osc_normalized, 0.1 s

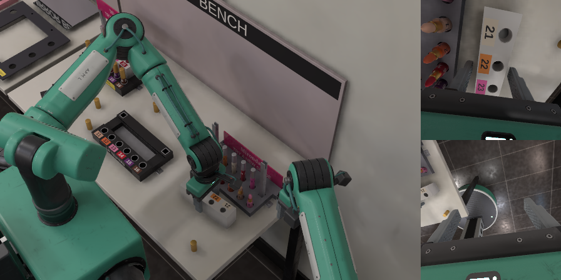R 460 -295 282, 0 0 -100, 0 -100 0, 110. L 444 25 44, 0 0 -100, -98 -18 0, 61. Camera -82 -697 1434, 38 50 -78, 78 -63 -3

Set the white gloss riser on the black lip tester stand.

[0.000, 0.000, 0.000, 0.000, 0.000, 0.000, -1.00, 0.006, 0.003, 0.000, 0.000, 0.000, 0.000, 0.62]
